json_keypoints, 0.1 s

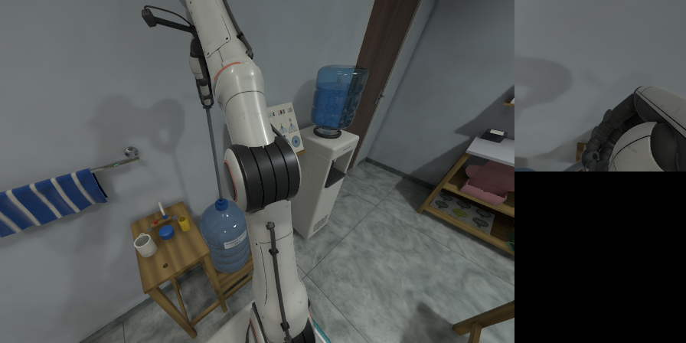R 618 -136 541, 0 0 -100, 93 -37 0, 5, tips 22 52 176, 34 82 178, 9 75 178, -15 61 79, -31 59 72. Base. Camera 11 103 698, 64 -48 -60, -60 -80 0
{"arm": {"points": [618.6, -135.2, 660.8, 606.3, -130.9, 540.8, 629.9, -140.4, 540.8], "thumb": [21.6, 51.9, 176.5], "index": [34.1, 81.9, 178.0], "middle": [9.2, 75.5, 177.7], "ring": [-14.7, 61.0, 79.4], "little": [-31.2, 59.3, 72.4]}, "base": [0.0, 0.0, 0.000]}

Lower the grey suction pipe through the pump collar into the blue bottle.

{"arm": {"points": [618.5, -134.2, 662.0, 608.8, -131.0, 542.1, 627.3, -138.4, 542.0], "thumb": [24.2, 62.0, 173.5], "index": [31.8, 72.4, 175.1], "middle": [9.3, 75.0, 177.6], "ring": [-15.0, 61.5, 78.6], "little": [-30.0, 58.4, 72.9]}, "base": [0.0, -0.1, 0.000]}
